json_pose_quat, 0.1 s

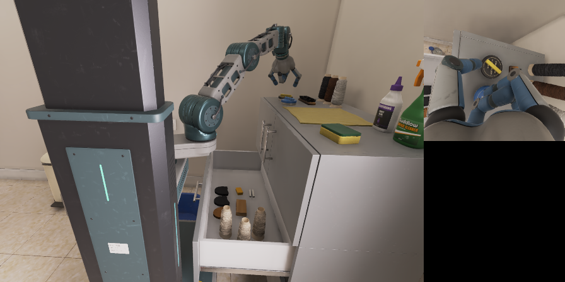R 586 -556 590, 48 -32 -82, -56 -83 0, 80, tips 0 -47 157, -13 0 122, 0 52 157, 23 0 95. Camera -556 -229 715, 92 4 -38, 5 -100 1
{"arm": {"position": [0.586, -0.556, 0.590], "rotation": [0.089, 0.912, -0.278, 0.288], "gripper": 0.080, "thumb": [0.000, -0.047, 0.157], "index": [-0.013, 0.000, 0.122], "middle": [0.000, 0.052, 0.157], "ring": [0.023, 0.000, 0.095]}}

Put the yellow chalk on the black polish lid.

{"arm": {"position": [0.571, -0.545, 0.604], "index": [-0.018, 0.000, 0.115], "ring": [0.023, 0.000, 0.098]}}
